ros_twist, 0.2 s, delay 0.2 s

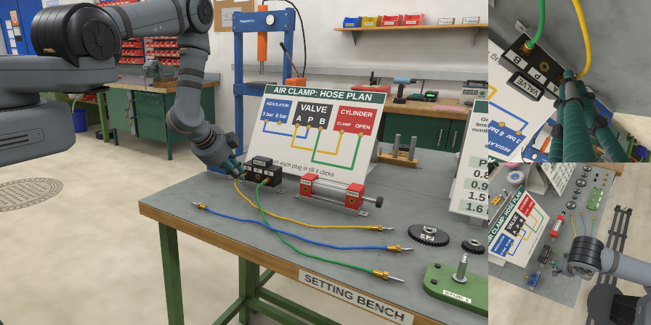R 608 -118 910, 70 -3 -72, -72 3 -70, 14. Camera -158 -671 1283, 77 54 -34, 57 -82 0

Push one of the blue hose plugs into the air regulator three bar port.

twist: {linear: {x: -0.072, y: -0.015, z: 0.090}, angular: {x: -0.01, y: 0.05, z: 0.75}}
gripper: {position: 0.026}
